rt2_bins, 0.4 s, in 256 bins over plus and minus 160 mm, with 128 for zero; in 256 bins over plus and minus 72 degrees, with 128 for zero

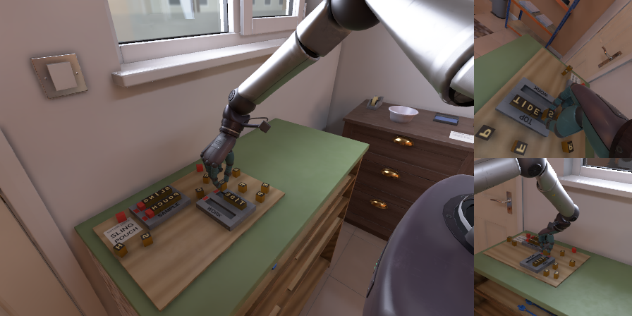R 587 -37 937, 0 -2 -100, -8 100 -2, 8, tips 15 30 124, 16 62 125, 7 45 63, -10 42 56, -22 42 51. Base. Camera 140 307 1361, 63 -57 -52, -68 -73 -2

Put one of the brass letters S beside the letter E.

0 128 128 126 128 128 128 255 128 128 128 128 128 128 128 128 128 128 128 128 128 128 128 128 128 128
